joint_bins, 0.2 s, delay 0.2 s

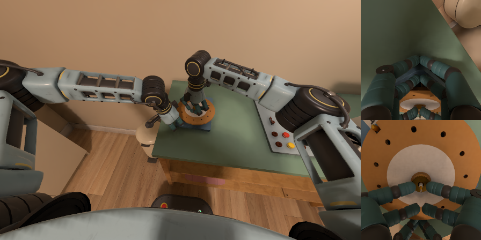R joints 88 13 -86 77 87 -93 -163, 505 -11 42, 0 -1 -100, -68 -73 0, 13, tips 19 -14 108, 19 15 108, -19 9 106, -19 -9 106. L joints 103 41 -107 120 -95 64 123, 433 66 24, 20 -21 -96, 72 69 0, 0, tips 18 5 130, 19 -8 130, -19 -7 129, -19 6 129. Torso joints 568. Base. Camera 126 8 460, 60 6 -80, 11 -99 0

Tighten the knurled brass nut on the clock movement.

128 124 128 120 129 129 200 0 128 127 129 128 130 129 128 130 129 128 126 129 128 128 128 128 128 128 128 0 128 128 128 128 128 128 128 128 128 128 128 128 128 128 128 128
